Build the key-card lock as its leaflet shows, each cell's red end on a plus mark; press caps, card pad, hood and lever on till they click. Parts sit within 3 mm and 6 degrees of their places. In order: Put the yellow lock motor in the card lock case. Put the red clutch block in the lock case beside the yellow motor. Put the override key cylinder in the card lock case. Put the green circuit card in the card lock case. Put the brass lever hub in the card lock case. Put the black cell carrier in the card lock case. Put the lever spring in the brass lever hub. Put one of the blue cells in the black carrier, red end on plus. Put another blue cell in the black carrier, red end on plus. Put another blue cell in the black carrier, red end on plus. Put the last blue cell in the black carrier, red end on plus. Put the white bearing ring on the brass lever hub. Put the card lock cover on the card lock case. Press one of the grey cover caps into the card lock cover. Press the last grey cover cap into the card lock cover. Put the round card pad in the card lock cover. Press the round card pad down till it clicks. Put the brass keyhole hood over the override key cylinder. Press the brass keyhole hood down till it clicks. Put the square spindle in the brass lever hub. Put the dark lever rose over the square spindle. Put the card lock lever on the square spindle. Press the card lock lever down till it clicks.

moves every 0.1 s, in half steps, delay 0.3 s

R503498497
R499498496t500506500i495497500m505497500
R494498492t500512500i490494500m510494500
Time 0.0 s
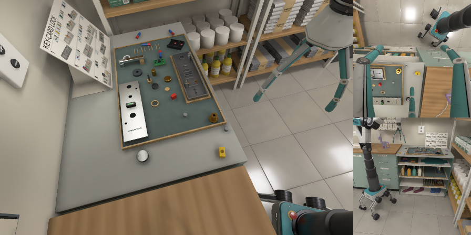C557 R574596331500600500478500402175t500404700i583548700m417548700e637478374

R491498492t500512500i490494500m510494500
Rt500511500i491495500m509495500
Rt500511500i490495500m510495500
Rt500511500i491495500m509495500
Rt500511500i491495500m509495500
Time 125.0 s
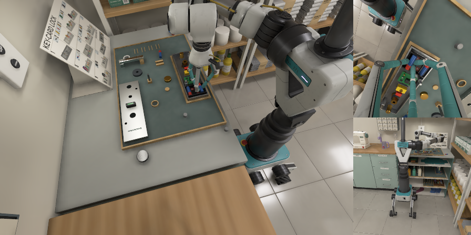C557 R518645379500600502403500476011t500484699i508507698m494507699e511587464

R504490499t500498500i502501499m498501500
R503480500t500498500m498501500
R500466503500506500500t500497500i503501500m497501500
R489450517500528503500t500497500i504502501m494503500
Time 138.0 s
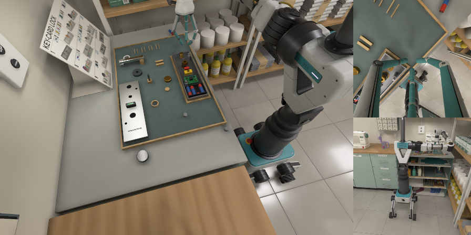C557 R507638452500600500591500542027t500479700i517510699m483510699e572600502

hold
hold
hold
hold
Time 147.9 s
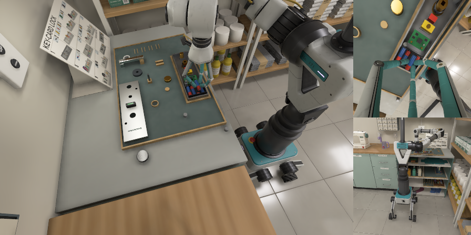C557 R518641378499600505597499526012t500484699i508507698m494507698e527567463

hold
R501500501489502497500
R500504506479502496500
R500504508
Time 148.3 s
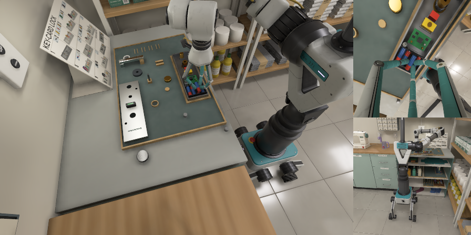C557 R518642378500600504597499526012t500484699i508507698m494507698e529563463

R501500507490500499500
R501502501500500500500
R503504497504500501500
R503504494511500503500
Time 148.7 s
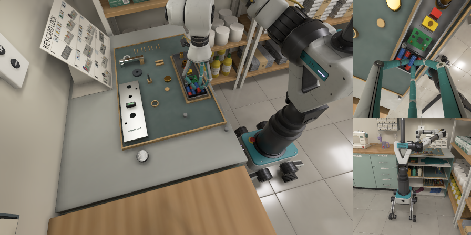C557 R517643379501600494597500525012t500484699i508507698m494507698e532568470

R504502493516500504500
R503500494513500504500
hold
hold
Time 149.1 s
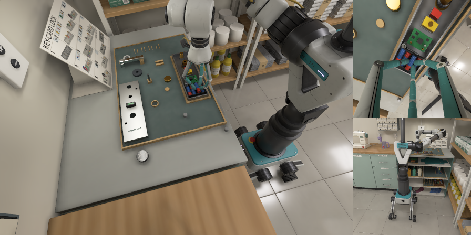C557 R517644379501600498597500525011t500484699i508507698m494507698e531567469

hold
R503498497
R503496497t500504499m501497499
Rt500501500i500499500m500499500
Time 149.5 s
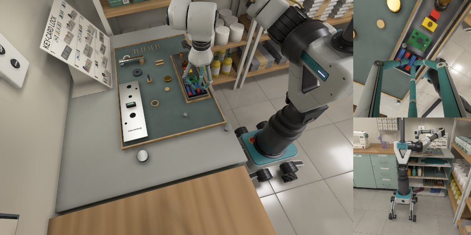C557 R517644379499600502597500525011t500484699i508507698m494507698e529565465

Rt500499500i501500500m499500500
Rt500499500i501501500m499501500
Rt500498500i502501500m498501500
Rt500498500i503501500m497501500
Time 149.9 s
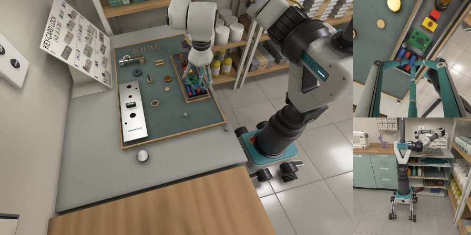C557 R517644379499600502597500525012t500483699i508507698m494507698e529565465

Rt500497500i503501500m497501500
Rt500497500i502501500
Rt500497500
Rt500497500
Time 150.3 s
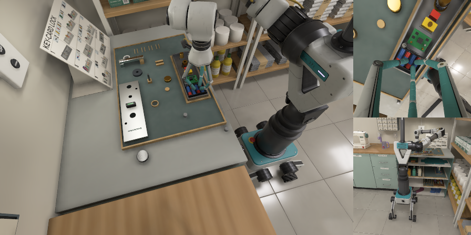C557 R517644379499600502597500525017t500481699i511508698m491508698e529565465

R501496499
R501486499
R503476500
R504470499t500501501i503501501m495502501
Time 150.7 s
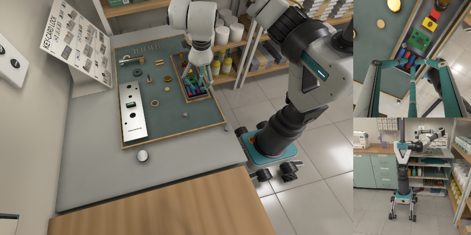C557 R517644379499600502597500525020t500479699i512509698m490509698e529565465

R504470499t500503501i504501501m494502501
R503478497i504501501m494501501
Rt500501500
Ri502500500
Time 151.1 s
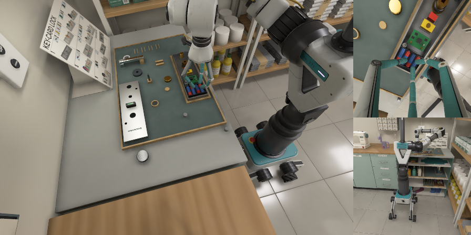C557 R517640379499600502597500525024t500478699i513509699m487510699e530564465

hold
Ri501500500
R500496500t500497500i503502500m497501500
R493484504501504499500t500492500i507504500m492504500
R480470514500512500500t500491500i509505500m491505500
R458464529500524500500e519500521
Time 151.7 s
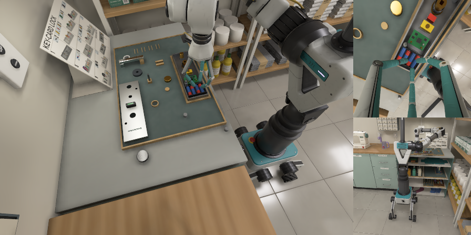C557 R517638379499600502597500525027t500480700i517510699m483510699e530563465

R434466544499534501500t500497500e521506527
R418476554501540501500e517512528
R414486559501544501500e514518528
R414492559501544501500e510516521
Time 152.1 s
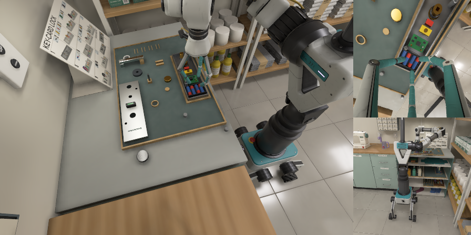C557 R514634381500600502598500518047t500471700i526515699m474515699e532563466

R413496560500546503500
R413496560500544503500
R414498559500544503500
R414498559500544503500
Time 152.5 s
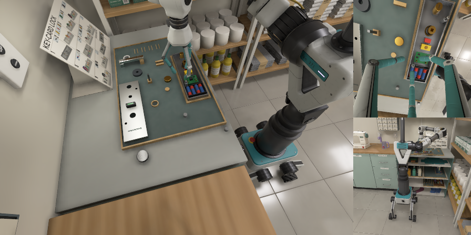C557 R498631391500600502600500492049t500469700i527515699m474515699e535565471

R414498559501544501500
R414496559501544501500e491506494
R413496557500544503500e489502489
R413498557500544503500e487498485
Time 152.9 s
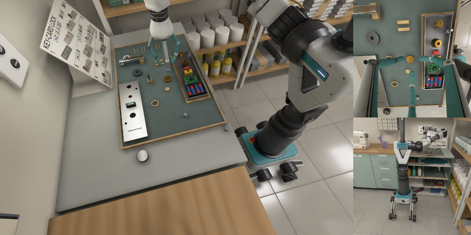C557 R482631402500600501594500465049t500469700i527515699m474515699e535567473

R413498560500546503500
R413498560501546501500
R414496559501544501500
R414498559500544503500
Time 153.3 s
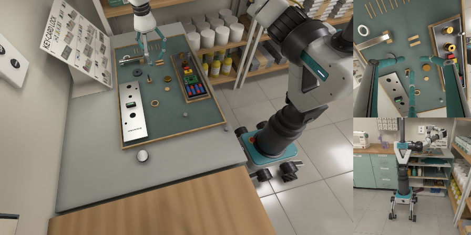C557 R466631413501600501580500441049t500469700i527515699m474515699e533568471

R414500559500544503500
R414508559500544503500
R416516557501544501500
R421534554501542501500
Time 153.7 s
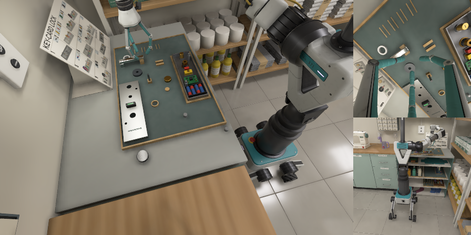C557 R450631424501600500561500420049t500469700i527515699m474515699e528568465

R430548549501538501500
R451554533500526503500
R473550519501514504500
R493530507
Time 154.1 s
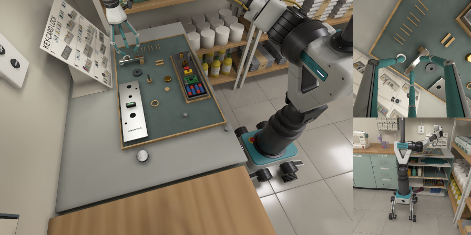C557 R436634434501600500540499408049t500469700i527515699m474515699e520572456

hold
hold
R504498496500500500500
hold
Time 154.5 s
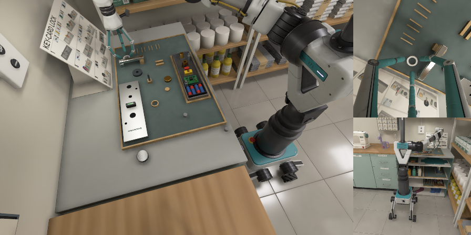C557 R427644440501600500525500403049t500469700i527515699m474515699e516577452

hold
R506506497
R506516497
R507522499
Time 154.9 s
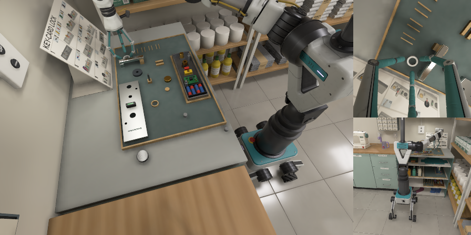C557 R427644439500600500525500403049t500469700i527515699m474515699e516578452

R504518499
R504508499
hold
hold
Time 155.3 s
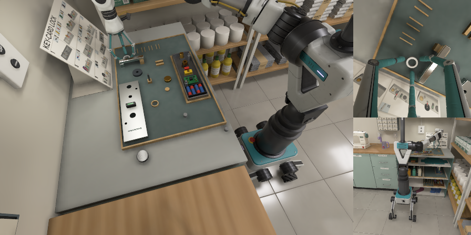C557 R427648439500600500525500403049t500469700i527515699m474515699e516579453

Rt500506500i496498500m504498500
hold
Rt500506500i496498500m504498500
Rt500506500i496498500m504498500
Rt500506500i496498500m504498500
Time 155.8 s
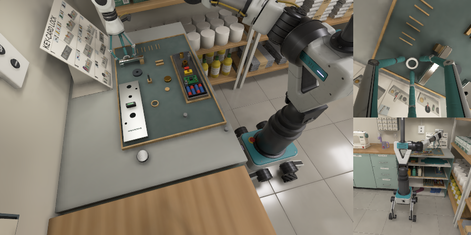C557 R427649439500600500525500403046t500471700i526515699m474515699e516579453

Rt500506500i496498500m504498500
Rt500503499i498498499m503498499
Rt500506497i492495497m508495497
R504498499t500508497i489493496m511493496
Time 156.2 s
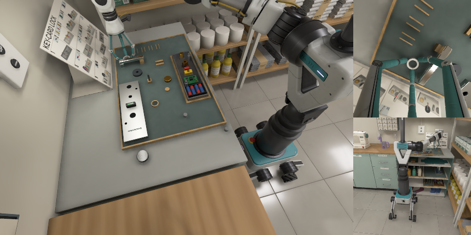C557 R427649439500600500525500403034t500479700i521513699m479512700e516579453

Rm510494497
R504494499
R504484499i490494497m510495497
R504474499
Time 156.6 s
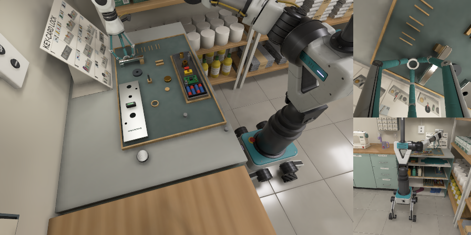C557 R427649439500600500525500403031t500481699i520512699m480511699e516579453

R504466499
R504470499
hold
hold
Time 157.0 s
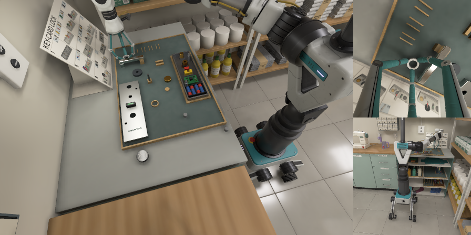C557 R427647439500600500525500403031t500481699i520512699m480511699e516579453

hold
hold
hold
R507496499
hold
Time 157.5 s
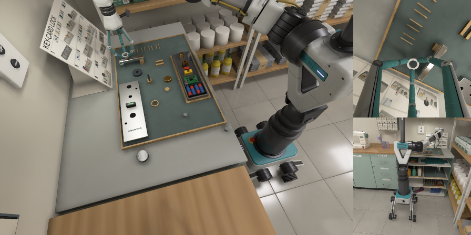C557 R427643439500600500525500403031t500481699i520512699m480511699e516577452

hold
hold
Rt500507498i489494497m511496497
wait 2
R511480497
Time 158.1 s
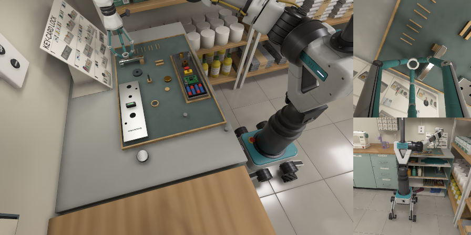C557 R427643439500600500525500403031t500481699i520512699m480511699e517577452

R523466494
R551454485
R578456478
R600464472e563470576
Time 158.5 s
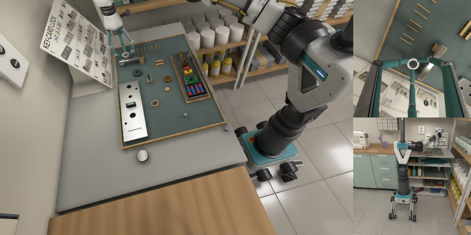C557 R427643439500600500525500403031t500481699i521512699m481512699e517577452

R613474471499500499500
R620486469
R621494468
R623498466
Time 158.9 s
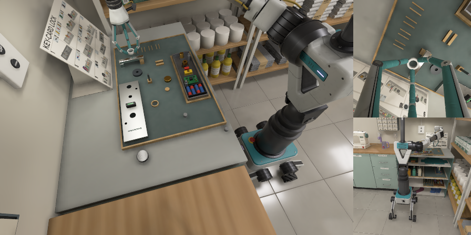C557 R439636436500600500525500403031t500481699i521512699m481512699e525571463

R624496465
R626496466
R624498465497500497500t500506499i488495497
R621500468
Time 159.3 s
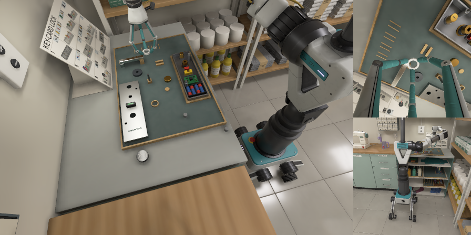C557 R460634431499600500525500403031t500481699i521512699m481512699e537571476

R619502468
R614508469
R604514471
R580522478
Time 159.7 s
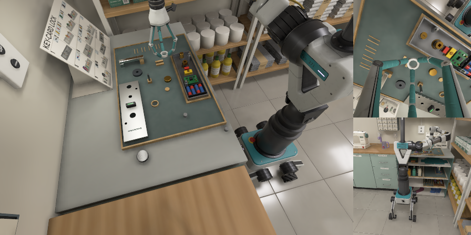C557 R482634425499600499525499403031t500481699i520512699m481512699e547576486

R554524485
R528518491
hold
hold
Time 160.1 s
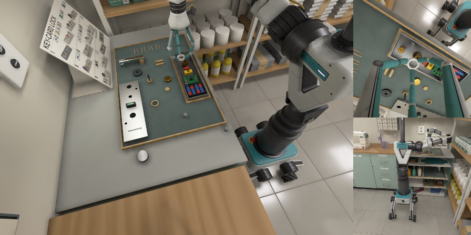C557 R500637420499600499525499403031t500481699i520513699m481512699e552581491

hold
hold
hold
R500498497
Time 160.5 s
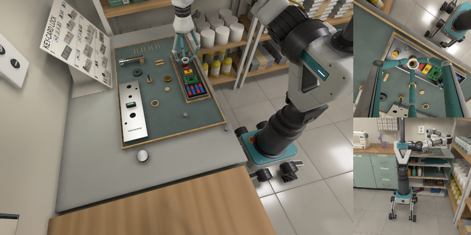C557 R503640420500600499525498403031t500481699i520513699m481512699e553582492

R499498499
hold
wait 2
R503502497
R501506499501500499500
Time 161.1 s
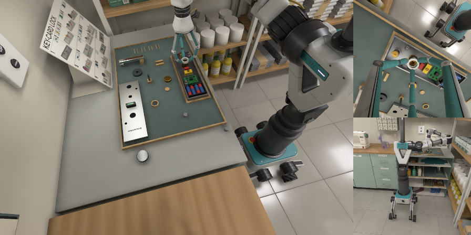C557 R503640420501600499525498403031t500481699i520513699m481512699e553582492

R501506499
R501502499
hold
hold
R504506499501498501500
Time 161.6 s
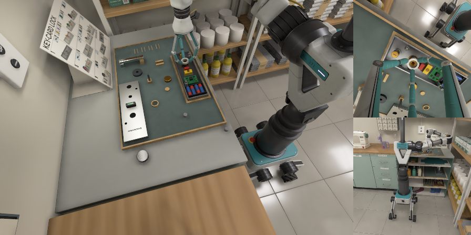C557 R503641420501600499525499403031t500481699i520513699m481512699e553582492

R504512499t500504499i491496498m508496498
R503512497t500501499i497499499m503499499
Rt500499500i501500500m499500500
Rt500499500i501501500m499501500
Rt500498500i501501500m499501500
